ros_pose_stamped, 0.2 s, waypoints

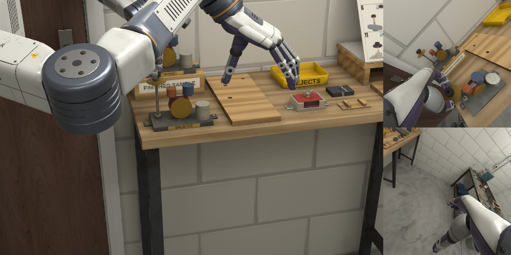R 622 -64 342, 0 0 -100, 100 0 0, 96, tips 15 -12 123, 21 106 124, 4 106 125, -13 107 122, -28 104 102. L 351 415 154, 0 -1 -100, 8 -100 1, 32, tips 15 -24 124, 23 -71 125, 7 -70 125, -10 -40 66, -21 -39 59. Base. Camera 603 -1065 757, -9 88 -46, 100 10 -2
right_pose: {position: {x: 0.6218, y: -0.0641, z: 0.3420}, orientation: {x: 0.707, y: 0.707, z: 0.000, w: 0.000}}
right_gripper: {position: 0.0960}
right_thumb: {thumb_x: 0.0150, thumb_y: -0.0120, thumb_z: 0.1231}
right_index: {index_x: 0.0211, index_y: 0.1056, index_z: 0.1242}
right_middle: {middle_x: 0.0040, middle_y: 0.1063, middle_z: 0.1253}
right_ring: {ring_x: -0.0125, ring_y: 0.1067, ring_z: 0.1216}
right_little: {little_x: -0.0281, little_y: 0.1044, little_z: 0.1022}
left_pose: {position: {x: 0.3508, y: 0.4150, z: 0.1538}, orientation: {x: 0.999, y: 0.040, z: 0.002, w: 0.004}}
left_gripper: {position: 0.0319}
left_thumb: {thumb_x: 0.0147, thumb_y: -0.0235, thumb_z: 0.1242}
left_index: {index_x: 0.0232, index_y: -0.0705, index_z: 0.1252}
left_middle: {middle_x: 0.0065, middle_y: -0.0704, middle_z: 0.1253}
left_ring: {ring_x: -0.0095, ring_y: -0.0401, ring_z: 0.0660}
left_little: {little_x: -0.0214, little_y: -0.0389, little_z: 0.0594}
base: {forward: 0.0000, left: 0.0000, turn_left: 0.000}

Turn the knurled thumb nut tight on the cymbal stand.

right_pose: {position: {x: 0.6214, y: -0.0642, z: 0.3424}, orientation: {x: 0.707, y: 0.707, z: 0.000, w: 0.000}}
right_thumb: {thumb_x: 0.0149, thumb_y: -0.0120, thumb_z: 0.1231}
left_pose: {position: {x: 0.3513, y: 0.4165, z: 0.1545}, orientation: {x: 0.991, y: 0.135, z: -0.001, w: 0.000}}
left_gripper: {position: 0.0315}
left_thumb: {thumb_x: 0.0148, thumb_y: -0.0234, thumb_z: 0.1242}
left_middle: {middle_x: 0.0065, middle_y: -0.0697, middle_z: 0.1252}
left_ring: {ring_x: -0.0095, ring_y: -0.0401, ring_z: 0.0658}
left_little: {little_x: -0.0212, little_y: -0.0389, little_z: 0.0594}
base: {forward: 0.0000, left: -0.0001, turn_left: 0.000}
